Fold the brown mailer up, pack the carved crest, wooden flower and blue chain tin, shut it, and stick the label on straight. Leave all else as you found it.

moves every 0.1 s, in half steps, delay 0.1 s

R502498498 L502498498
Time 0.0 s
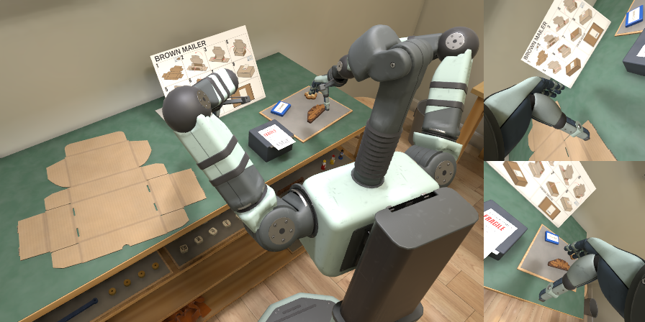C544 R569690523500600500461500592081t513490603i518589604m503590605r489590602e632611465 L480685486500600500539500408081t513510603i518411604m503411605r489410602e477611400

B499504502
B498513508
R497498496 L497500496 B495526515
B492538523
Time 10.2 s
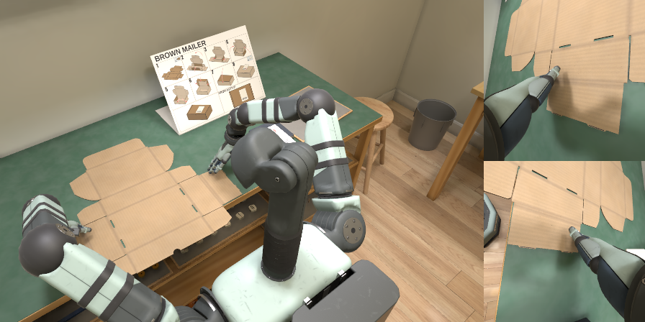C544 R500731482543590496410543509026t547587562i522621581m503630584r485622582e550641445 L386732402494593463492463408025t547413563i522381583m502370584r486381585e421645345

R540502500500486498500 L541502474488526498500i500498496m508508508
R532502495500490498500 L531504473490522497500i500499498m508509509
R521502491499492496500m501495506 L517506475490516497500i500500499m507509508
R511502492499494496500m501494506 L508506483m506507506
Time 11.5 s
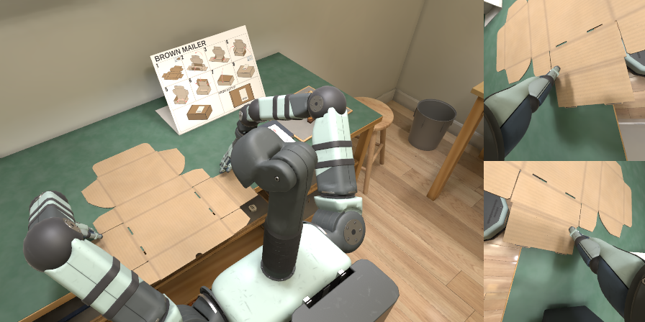C544 R508728483543590501410543498023t547587562i522621581m505625590r485622582e555638443 L393728398488590458474457414020t547413563i522383585m508378592r486381585e425639344

R471510579497496539500 L501464453504524497500m496493494
R457530593497498549500 L529478451505528495500m497495495
R442540589499498551500m499501499 L559494461507526495500i501497496m499497497
R434544574499500549500 L576504467509524493500
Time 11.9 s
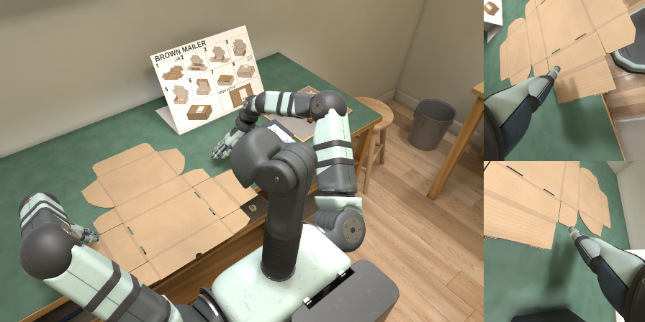C544 R500729496522598500402522496025t547587562i522621581m504628586r485622582e558648451 L394721391484591463461460417024t547413563i522382585m504372587r486380585e427635337

R430542559500500544500 L580508468511524492500
R432538534501498536500 L581508472511524492500
R437534511500498528500 L583508474511524492500e502498455
R460522500 L588512479511522492500
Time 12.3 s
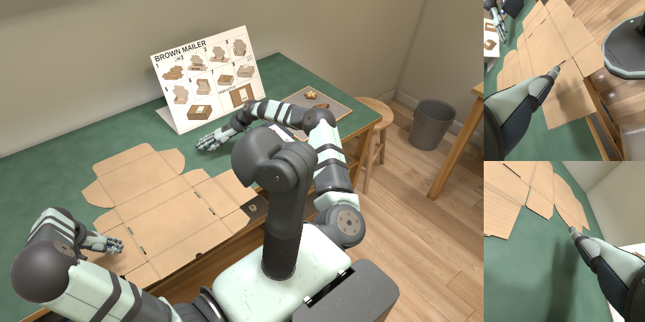C544 R485738509491600499400491495025t547587562i522621581m503629586r485622582e556668460 L411723385482595473445468423024t547413563i522382584m504371586r486380585e430631326

R486508498501500506500 L591518485511518492500
L592524491509514491500
L594528497509512491500r499500500
L595530499509510491500
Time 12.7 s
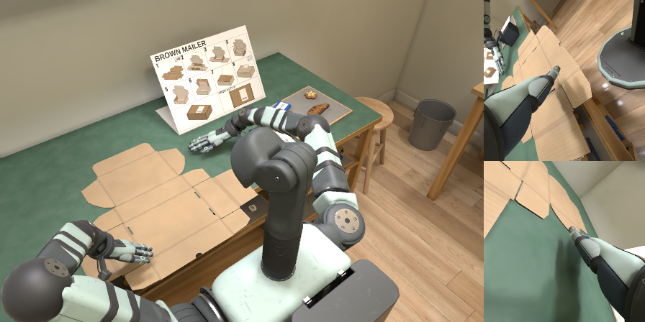C544 R479741509484599499401484495025t547587562i522621581m503629586r485622582e554673462 L430727383484597483433477430024t547413563i522382584m504371586r486380585e430632319

L587528500509508491500
L558518498505506493500r500500499
hold
hold
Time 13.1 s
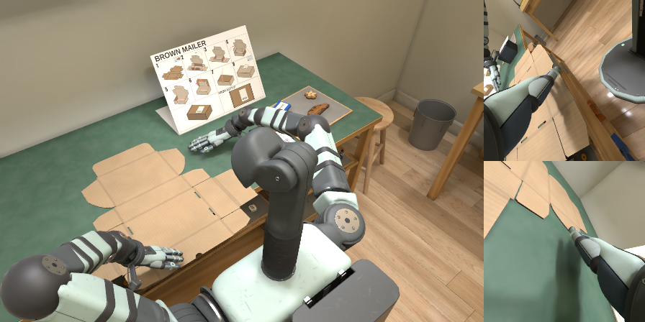C544 R479741510484599499401484495025t547587562i522621581m503629586r485622582e554673462 L447733383489599489427484433024t547413563i522382584m504371586r485381586e428633322

Lr500496495
Li499500500
Li499500500
R501496496 Li500500499
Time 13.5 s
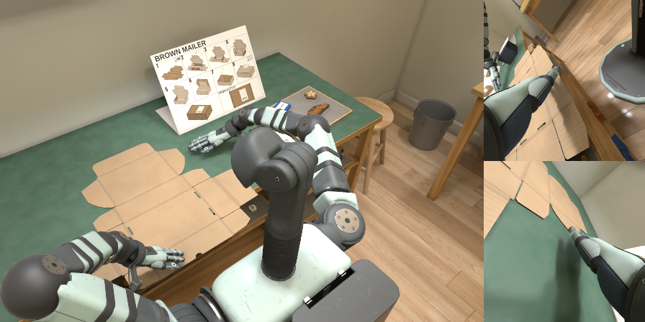C544 R479741510484599499401484495025t547587562i522621581m503629586r485622582e554673462 L447733383489599489427485433024t547413563i522382585m504371586r485381586e428633322

Li500500499
hold
Li501496495
hold
hold
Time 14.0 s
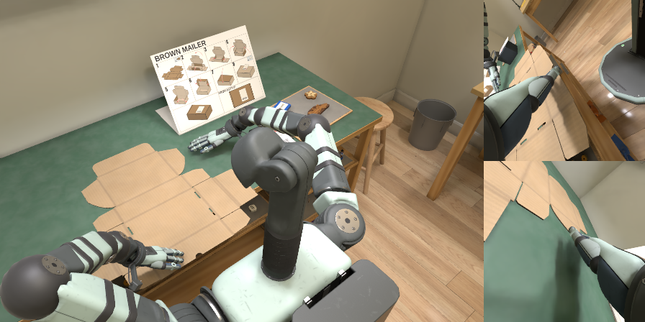C544 R479741509484599499401484495025t547587562i522621581m503629586r485622582e554673461 L447733383489599489427485433023t547413563i522384587m504371586r485381585e428633322

R497504496 L502516500
R495510495 L500532502
R493514495 L500540502
R491512493 L498536502
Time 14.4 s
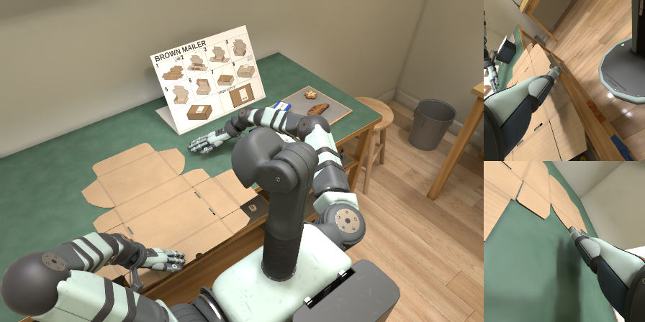C544 R479742509484599499401484495025t547587562i522621581m503629586r485622582e554674462 L447736384489599489427484433024t547413563i522382584m504371586r485381585e426635325

R473508482501498504500 L500522500m499500500
R453504468499496506500 Lr499498497
R444504464499496506500 Lr499498496
R444504464501496506500 Lr499497496
